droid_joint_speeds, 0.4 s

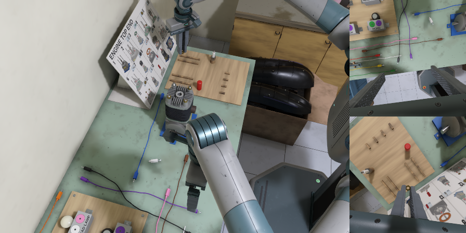R joints 105 32 -110 73 -75 83 -97, 729 -257 961, 0 0 -100, 71 71 0, 12. L joints 116 63 -92 111 -71 105 -129, 505 375 1100, 0 0 -100, 1 -100 0, 128. Torso joints 650. Base. Camera 466 737 1924, 16 -55 -82, -96 -29 0

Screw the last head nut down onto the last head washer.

[0.05, -0.30, 0.23, 0.01, 0.01, 0.19, -1.13, 1.00, 0.00, 0.00, 0.00, 0.00, 0.00, 0.00, 0.00, 0.00, 0.000, 0.000, 0.000, 0.000]
